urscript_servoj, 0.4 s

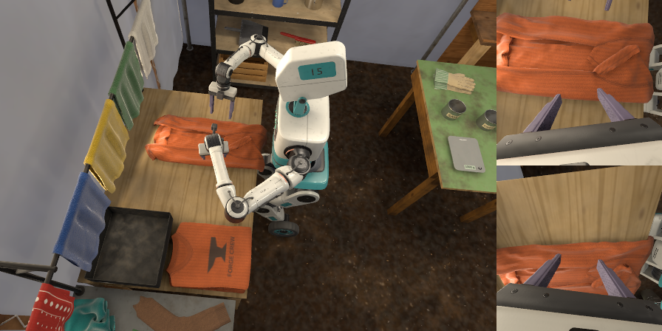R joints 80 49 -70 116 92 -90 -11, 415 -142 893, 4 24 -97, -97 23 1, 90. L joints 93 46 -87 115 -83 78 -7, 416 107 891, 5 -27 -96, -97 -23 1, 89. Torso joints 282. Base. Camera 264 866 2304, -1 -46 -89, -99 -9 6
servoj([1.3891, 0.8556, -1.2275, 2.0255, 1.6123, -1.5649, -0.1880]) # right
rq_move(76) # right
servoj([1.6208, 0.8041, -1.5186, 2.0129, -1.4541, 1.3582, -0.1268]) # left
rq_move(78) # left
set_torso([0.282])
set_base([0.000, 0.000, 0.0000])

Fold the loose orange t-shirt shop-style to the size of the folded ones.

servoj([1.3887, 0.8177, -1.2193, 1.7909, 1.6061, -1.4970, -0.2645]) # right
rq_move(99) # right
servoj([1.5832, 0.7830, -1.4876, 1.7902, -1.4391, 1.3100, -0.2156]) # left
rq_move(98) # left
